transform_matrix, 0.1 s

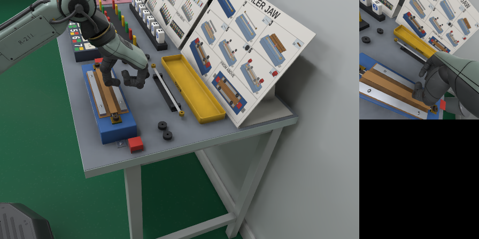R 606 -76 873, -16 3 -99, 97 -21 -16, 8, tips 22 37 128, 24 76 130, 8 52 90, -13 49 80. Base. Camera 375 -690 1361, 42 60 -68, 86 -51 7
matrix: 0.210 0.965 -0.156 0.606 0.978 -0.208 0.032 -0.076 -0.002 -0.159 -0.987 0.873; gripper: 0.008; thumb: 0.022 0.037 0.128; index: 0.024 0.076 0.130; middle: 0.008 0.052 0.090; ring: -0.013 0.049 0.080
base: 0.000 0.000 0.000

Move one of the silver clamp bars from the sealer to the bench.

matrix: 0.214 0.962 -0.172 0.601 0.977 -0.211 0.035 -0.065 -0.003 -0.175 -0.984 0.872; gripper: 0.009; thumb: 0.022 0.036 0.128; middle: 0.008 0.053 0.089
